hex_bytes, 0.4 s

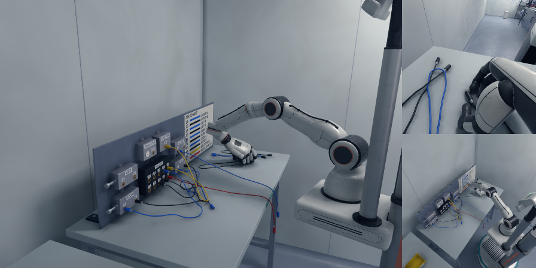R 262 621 1707, 22 87 45, 90 0 -44, 20, tips 24 38 155, 24 96 156, 9 61 106, -14 57 94, -30 55 84. Base. Camera 1471, 0 26 97, 100 -1 0

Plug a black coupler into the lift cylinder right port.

7F5803812800800800EEE80583B7FE8147A7804800800800800800800800800800800800800
